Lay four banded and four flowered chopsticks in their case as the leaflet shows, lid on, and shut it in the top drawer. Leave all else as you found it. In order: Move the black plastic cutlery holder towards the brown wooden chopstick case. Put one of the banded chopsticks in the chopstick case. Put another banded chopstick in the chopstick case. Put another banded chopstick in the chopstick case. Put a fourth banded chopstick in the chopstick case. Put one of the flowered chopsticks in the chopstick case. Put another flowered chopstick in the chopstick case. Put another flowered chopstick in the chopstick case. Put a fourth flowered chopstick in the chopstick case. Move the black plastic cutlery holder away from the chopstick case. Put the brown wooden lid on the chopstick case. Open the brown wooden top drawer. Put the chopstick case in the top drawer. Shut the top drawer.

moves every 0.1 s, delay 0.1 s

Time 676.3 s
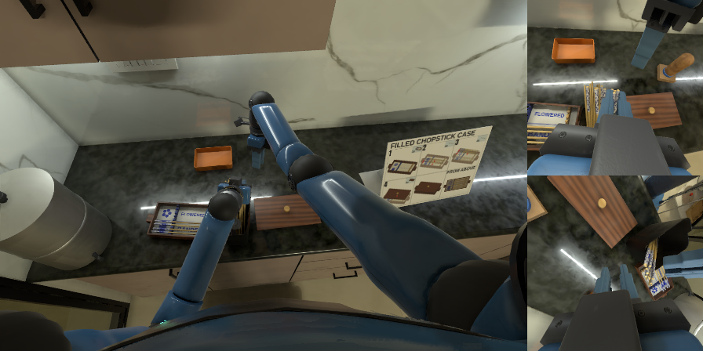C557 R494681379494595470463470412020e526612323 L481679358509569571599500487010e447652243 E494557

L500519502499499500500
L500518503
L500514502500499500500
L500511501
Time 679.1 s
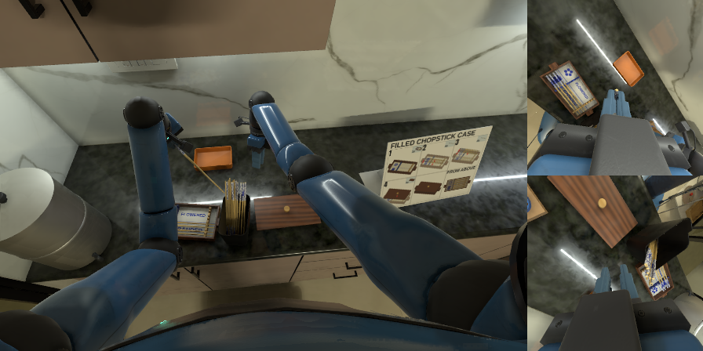C557 R494681379494595470463470412020e526612323 L427649374490592537565477573005e440640286 E494557

L469554485484484492500
L472555485487486494500
L473556486490486497500
L475558486494486499500
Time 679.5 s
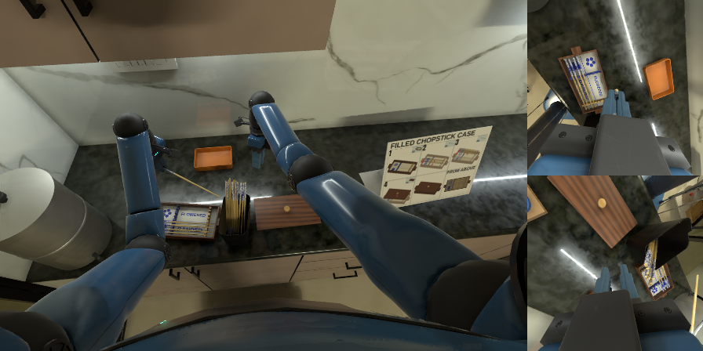C557 R494681379494595470463470412020e526612323 L412674367496599512542490590005e434639286 E494557

L477558487497486501500
L479558488498485502500
L482555489498485503500
L487545491498488502500
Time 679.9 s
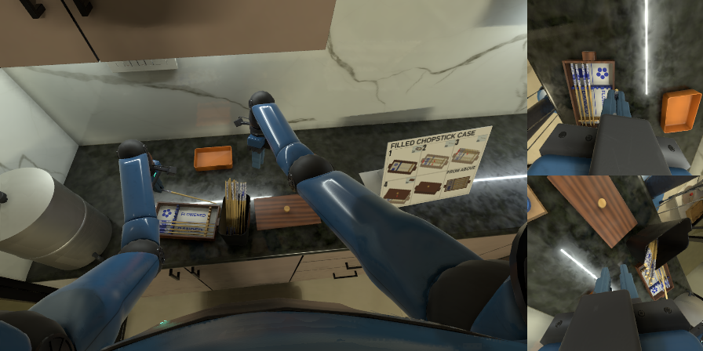C557 R494681379494595470463470412020e526612323 L402700361495600503520498598005e431640284 E494557

L491532494499492502500
L496516497500496501500
L499505499
hold
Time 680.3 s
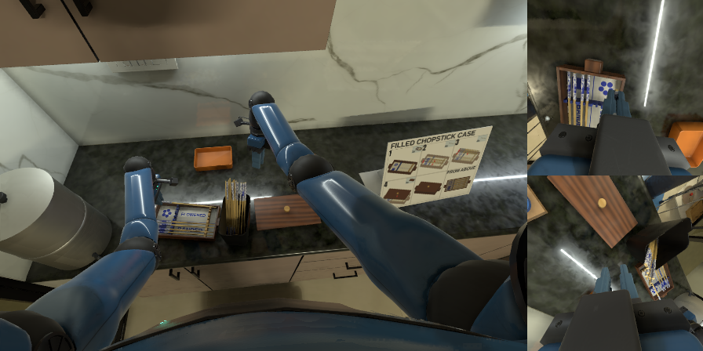C557 R494681379494595470463470412020e526612323 L397715358493600500506501600005e429639285 E494557

hold
hold
hold
L501508501501499501500
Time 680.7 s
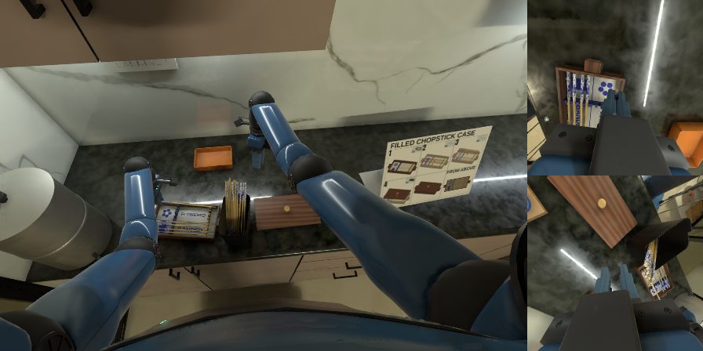C557 R494681379494595470463470412020e526612323 L397715358493600500506500600005e429639285 E494557

L501517501
L501517500
L500512500500500500510
L500506500500500500505
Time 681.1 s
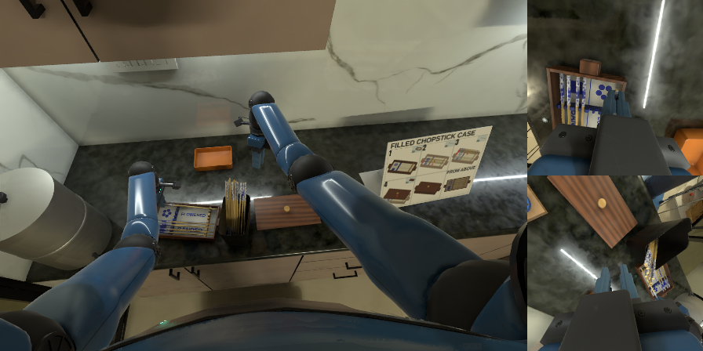C557 R494681379494595470463470412020e526612323 L398722358492600501505500600005e429638286 E494557

hold
hold
hold
hold
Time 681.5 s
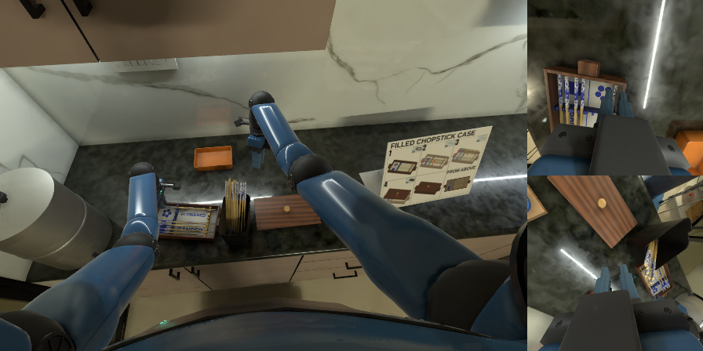C557 R494681379494595470463470412020e526612323 L398723358492600500505500600010e429638287 E494557

L500497500
L500487500
L503476500501502500500
L513469500504508502500
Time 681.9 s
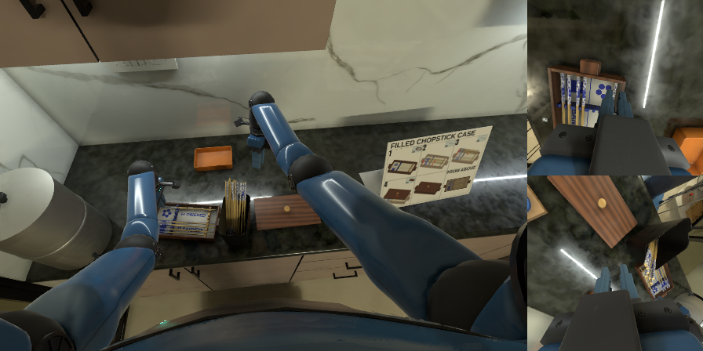C557 R494681379494595470463470412020e526612323 L398719358492600501506500600010e429638286 E494557

L526465500507515505500
L536464500510521507500
L543466501511525508500
L546469501512527508500
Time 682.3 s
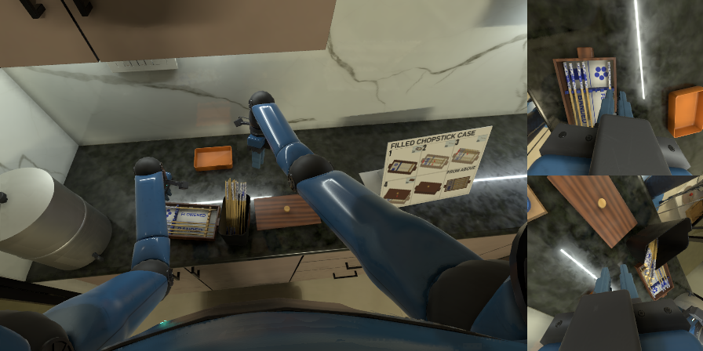C557 R494681379494595470463470412020e526612323 L410703359486598516531489594010e437646274 E494557

L546472501512527508500
L545474501512526508500
L546476502512527507500
L547479502512527507500
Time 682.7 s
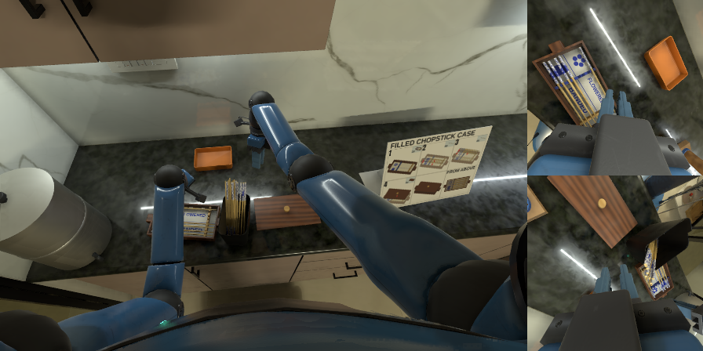C557 R494681379494595470463470412020e526612323 L430691359485591540568480571010e444651259 E494557

L548481501512526508500
L548483501513527508500
L548486500513527507500
L547489500512526507500
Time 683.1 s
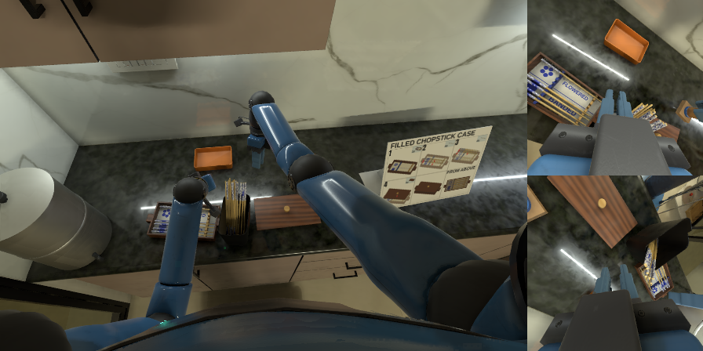C557 R494681379494595470463470412020e526612323 L451683360495580560592481534010e446652248 E494557

L544492500511524507500
L535495499509519505500
L525496499506514503500
L513498500503507502500
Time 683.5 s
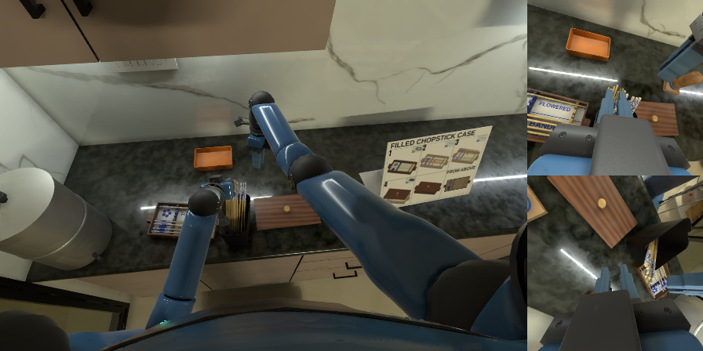C557 R494681379494595470463470412020e526612323 L469680360509570571599487500010e446652242 E494557

L504499500
hold
hold
hold
L501510502
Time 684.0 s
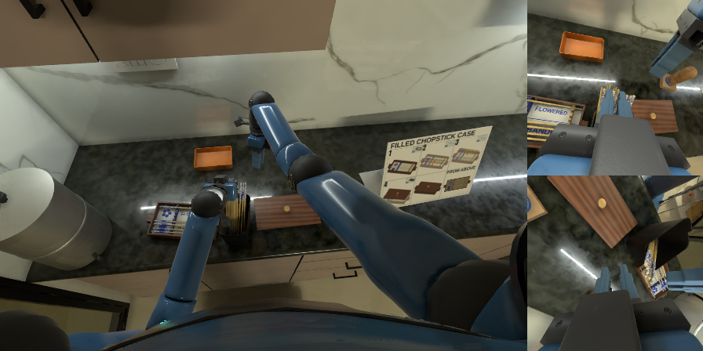C557 R494681379494595470463470412020e526612323 L471679360511569571599489496010e446652241 E494557

L502519503
L502519503500499500500
L501515502
L501511501
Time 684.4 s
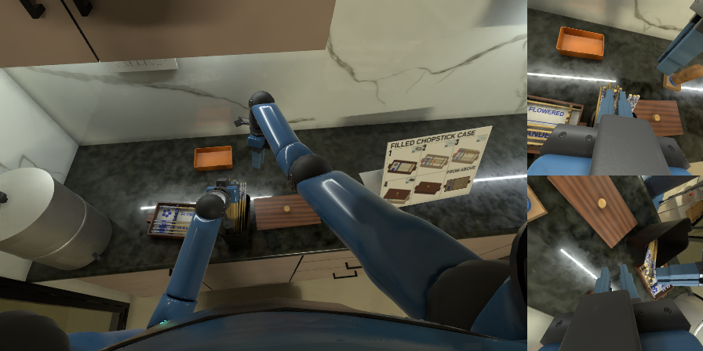C557 R494681379494595470463470412020e526612323 L472686361510569571599489497010e446652242 E494557

L501508501
hold
hold
L500500500500500500490
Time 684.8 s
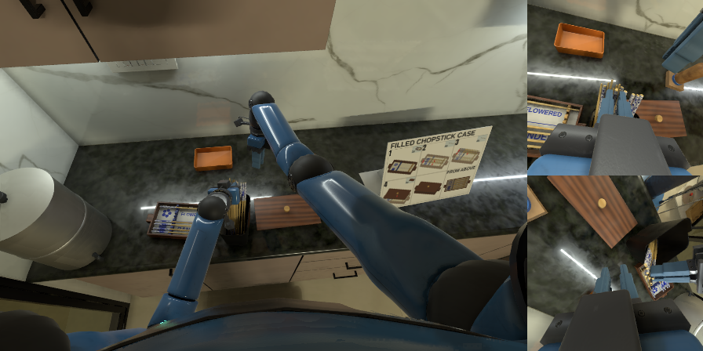C557 R494681379494595470463470412020e526612323 L472689362510569571599489497010e446652242 E494557

hold
hold
hold
hold
hold
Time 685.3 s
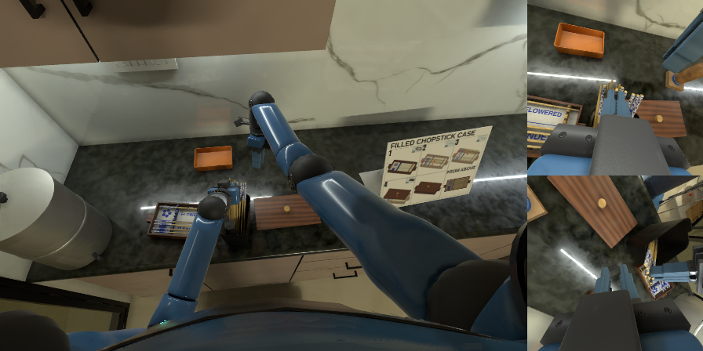C557 R494681379494595470463470412020e526612323 L472689362510569571599489497005e446652242 E494557

hold
hold
L500488507
L499476514499500500500
L500468518494500500500
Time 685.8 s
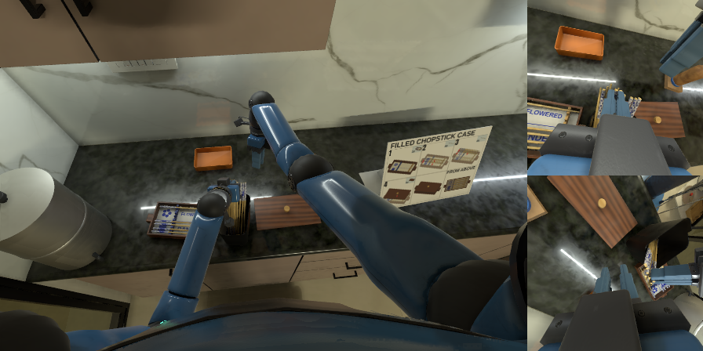C557 R494681379494595470463470412020e526612323 L472686364510569571599489497005e447652244 E494557

L501466519488499500500
L504467517479499500500
L504468512472498500500
L496466509474494500500
